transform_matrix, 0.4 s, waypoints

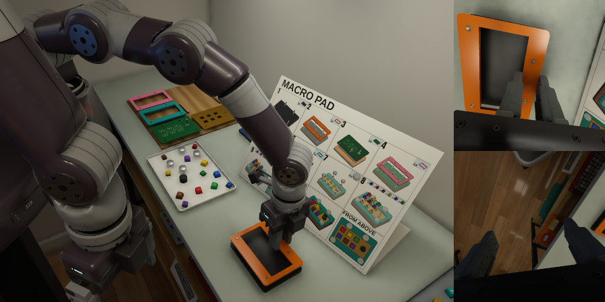R 327 -189 241, -1 0 -100, 30 95 0, 94. L 557 65 41, -2 0 -100, 79 61 -1, 22. Base. Camera 501 -426 683, -10 77 -63, 99 12 -1
right matrix: -0.954 0.299 -0.010 0.327 0.299 0.954 0.001 -0.189 0.010 -0.002 -1.000 0.241; gripper: 0.094
left matrix: -0.608 0.794 -0.016 0.557 0.794 0.608 0.001 0.065 0.011 -0.012 -1.000 0.041; gripper: 0.022
base: 0.000 0.000 0.000

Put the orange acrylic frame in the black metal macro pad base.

right matrix: -0.954 0.300 -0.010 0.326 0.300 0.954 0.001 -0.190 0.010 -0.002 -1.000 0.242
left matrix: -0.602 0.798 -0.011 0.557 0.798 0.602 0.007 0.066 0.012 -0.005 -1.000 0.038; gripper: 0.000
